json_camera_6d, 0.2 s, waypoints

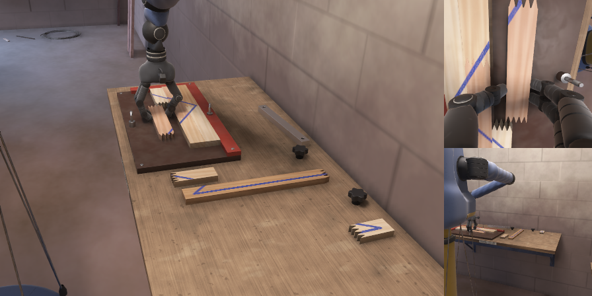R -204 -113 1486, -3 88 47, -96 11 -26, 39, tips 0 -31 175, 15 30 178, -15 31 177. Base. Camera 1475, 2 -88 -48
{"arm": {"position": [-0.204, -0.113, 1.486], "rotation": [0.282, 0.460, -0.842, -0.959, 0.109, -0.262], "gripper": 0.039, "thumb": [0.000, -0.031, 0.175], "index": [0.015, 0.030, 0.178], "middle": [-0.015, 0.031, 0.177]}, "base": [0.000, 0.000, 0.000]}

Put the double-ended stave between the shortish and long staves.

{"arm": {"position": [-0.204, -0.114, 1.486], "rotation": [0.282, 0.459, -0.842, -0.959, 0.109, -0.262], "gripper": 0.041, "thumb": [0.000, -0.033, 0.175], "index": [0.015, 0.032, 0.178], "middle": [-0.015, 0.033, 0.177]}, "base": [0.000, 0.000, 0.000]}
